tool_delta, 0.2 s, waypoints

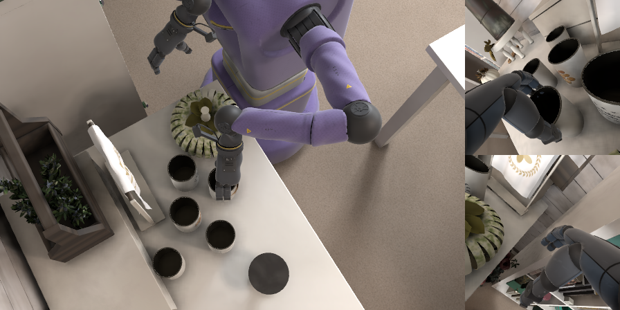R -150 1199 629, 0 100 0, -86 0 -51, 83, tips 17 -11 104, 26 92 107, 7 92 107. L -10 1237 303, 0 100 0, -2 0 100, 67, tips 17 1 106, 26 -82 107, 7 -82 107. Camera 1342, 1 96 29, 100 -1 0

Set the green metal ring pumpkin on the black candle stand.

R500500500500500500500 L511498500500500500485t501489501i500508500m500504500
